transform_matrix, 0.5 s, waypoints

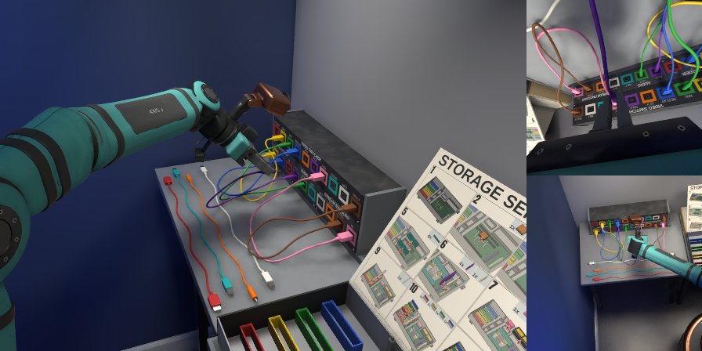R 790 -170 157, 34 -61 -71, 87 49 -1, 10. Camera -97 -401 641, 85 23 -48, 27 -96 2
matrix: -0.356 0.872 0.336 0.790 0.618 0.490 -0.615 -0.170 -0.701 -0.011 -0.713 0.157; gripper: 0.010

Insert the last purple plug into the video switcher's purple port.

matrix: -0.426 0.797 0.428 0.857 0.562 0.604 -0.565 -0.225 -0.709 0.001 -0.705 0.135; gripper: 0.000
